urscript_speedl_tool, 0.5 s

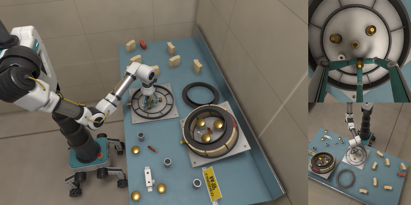R -72 1050 810, -1 100 0, 44 1 -90, 18, tips 0 -15 199, 14 8 199, -13 8 199. Base. Camera 1086, -3 78 62, 100 4 0

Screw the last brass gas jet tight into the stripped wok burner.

speedl(in_tool([0.001, -0.001, -0.001, 0.00, 0.00, -0.32]), a=5)
rq_move(220)
set_thumb([0.000, -0.028, 0.007])
set_index([0.034, 0.019, 0.012])
set_middle([-0.033, 0.020, 0.010])
set_base([0.000, 0.000, 0.000])
